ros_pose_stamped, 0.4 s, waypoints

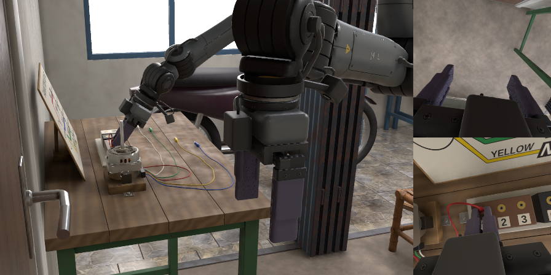R 366 -382 59, 57 2 -82, 3 -100 0, 8. L 285 419 240, 0 0 -100, 0 -100 0, 94. Base. Camera 491 868 489, -28 -91 -32, -96 29 1
right_pose: {position: {x: 0.3657, y: -0.3818, z: 0.0592}, orientation: {x: -0.953, y: -0.012, z: -0.301, w: 0.005}}
right_gripper: {position: 0.0082}
left_pose: {position: {x: 0.2852, y: 0.4188, z: 0.2398}, orientation: {x: -1.000, y: 0.000, z: 0.000, w: 0.000}}
left_gripper: {position: 0.0940}
base: {forward: 0.0000, left: 0.0000, turn_left: 0.000}

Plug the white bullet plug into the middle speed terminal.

right_pose: {position: {x: 0.3647, y: -0.3815, z: 0.0563}, orientation: {x: -0.955, y: -0.014, z: -0.296, w: 0.004}}
right_gripper: {position: 0.0203}
left_pose: {position: {x: 0.2852, y: 0.4189, z: 0.2397}, orientation: {x: -1.000, y: 0.000, z: 0.000, w: 0.000}}
base: {forward: 0.0001, left: 0.0000, turn_left: 0.000}
